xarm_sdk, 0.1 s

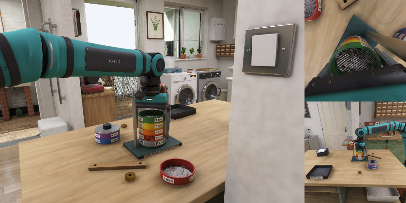R 882 -17 81, 0 0 -100, -40 92 0, 110. Base. Camera 324 -435 342, 78 58 -23, 59 -81 -2
arm.set_servo_cartesian([882.3, -17.0, 81.5, 179.9, 0.0, -156.5])
arm.set_gripper_position(846)
base.move(0.0, 0.0, 0.0)

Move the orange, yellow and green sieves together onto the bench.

arm.set_servo_cartesian([882.3, -17.5, 81.3, 179.9, 0.0, -156.5])
arm.set_gripper_position(537)
